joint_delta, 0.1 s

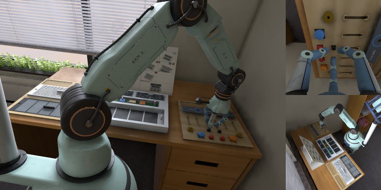R joints 58 36 95 13 44 -39, 254 -457 55, 0 0 -100, 88 -47 0, 26, tips 0 -21 146, 18 11 147, -18 11 147. Torso joints 193. Base. Camera -364 -177 562, 84 7 -54, 13 -99 7

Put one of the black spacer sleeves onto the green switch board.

R499504503500489499501t500500500i500500500m500500500 B500500500
